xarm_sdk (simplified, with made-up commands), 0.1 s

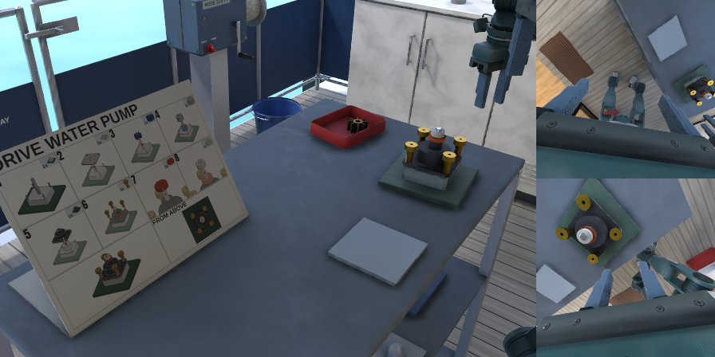R 307 -307 1070, -1 1 -100, -93 -36 0, 43. L 472 89 1267, 0 0 -100, 0 -100 0, 110. Base. Camera 860 672 1510, -8 -85 -53, -100 9 1
right.set_servo_cartesian([307.5, -306.6, 1069.9, 179.9, 0.6, -69.1])
right.set_gripper_position(329)
left.set_servo_cartesian([472.3, 89.0, 1267.5, 180.0, 0.0, 0.0])
left.set_gripper_position(850)
base.move(0.0, 0.0, 0.0)

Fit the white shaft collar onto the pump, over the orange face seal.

finish()
